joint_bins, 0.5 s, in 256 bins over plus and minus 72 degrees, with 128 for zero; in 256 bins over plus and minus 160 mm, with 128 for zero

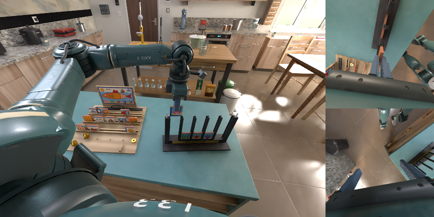R joints 135 60 -98 120 -55 105 -117, 320 -240 418, 0 0 -100, 0 100 0, 110. L joints 98 50 -94 103 -84 92 -2, 462 228 250, 1 1 -100, -81 -58 -1, 7. Torso joints 491. Base. Head 34 40. Camera 99 48 579, 63 43 -64, 56 -83 0

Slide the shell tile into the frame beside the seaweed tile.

129 127 129 126 129 129 128 255 126 128 121 129 125 120 129 0 122 128 128 128 128 128
